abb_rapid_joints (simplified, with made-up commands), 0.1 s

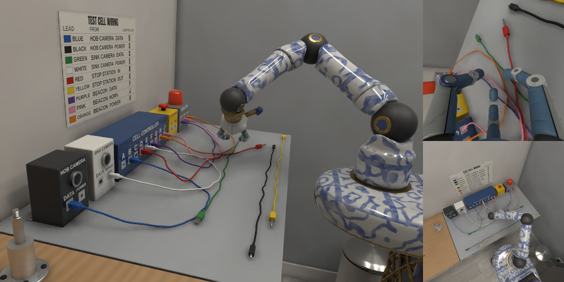R joints 43 57 64 109 84 -98 143, 518 -169 81, 7 -77 -63, -6 63 -78, 40, tips 0 -28 147, 24 14 146, -24 14 147. Torso joints 525. Base. Camera 317 974 433, 23 -92 -32, -96 -26 7
MoveAbsJ [43.2,57.1,64.4,109.5,83.9,-98.1,143.0], v10, fine, tool0;
g_MoveTo 40.0;
Set_thumb [0.0,-28.0,146.7];
Set_index [24.2,13.6,146.3];
Set_middle [-24.3,14.3,146.7];
Set_torso [525.1];
Set_base [0.0,0.0,0.0];

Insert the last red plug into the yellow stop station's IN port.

MoveAbsJ [44.6,55.2,59.7,106.1,92.2,-98.0,147.8], v300, fine, tool0;
g_MoveTo 39.7;
Set_index [24.0,13.9,146.7];
Set_middle [-24.1,14.2,146.9];
